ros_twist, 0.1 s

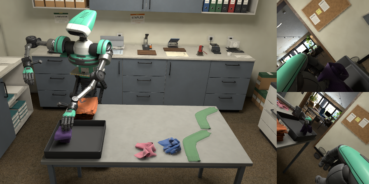R 450 -257 224, 30 22 -93, 74 57 37, 21, tips 15 29 124, 21 65 125, 4 65 125, -13 65 122, -28 68 110. L 800 208 106, 57 12 -81, -79 -17 -59, 8, tips 17 -40 123, 21 -64 126, 3 -61 125, -12 -56 122, -28 -57 109. Base. Camera 1935 938 1012, -88 -19 -44, -23 97 3

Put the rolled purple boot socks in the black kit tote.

right_twist: {linear: {x: 0.000, y: 0.000, z: 0.000}, angular: {x: 0.00, y: 0.00, z: 0.00}}
right_gripper: {position: 0.021}
right_thumb: {thumb_x: 0.000, thumb_y: 0.000, thumb_z: 0.000}
right_index: {index_x: 0.000, index_y: 0.000, index_z: 0.000}
right_middle: {middle_x: 0.000, middle_y: 0.000, middle_z: 0.000}
right_ring: {ring_x: 0.000, ring_y: 0.000, ring_z: 0.000}
right_little: {little_x: 0.000, little_y: 0.000, little_z: 0.000}
left_twist: {linear: {x: -0.017, y: -0.005, z: -0.061}, angular: {x: 0.02, y: 0.06, z: 0.04}}
left_gripper: {position: 0.000}
left_thumb: {thumb_x: 0.000, thumb_y: 0.000, thumb_z: 0.000}
left_index: {index_x: 0.000, index_y: 0.000, index_z: 0.000}
left_middle: {middle_x: 0.000, middle_y: 0.000, middle_z: 0.000}
left_ring: {ring_x: 0.000, ring_y: 0.000, ring_z: 0.000}
left_little: {little_x: 0.000, little_y: 0.000, little_z: 0.000}
cmd_vel: {linear: {x: 0.000, y: 0.000}, angular: {z: 0.00}}
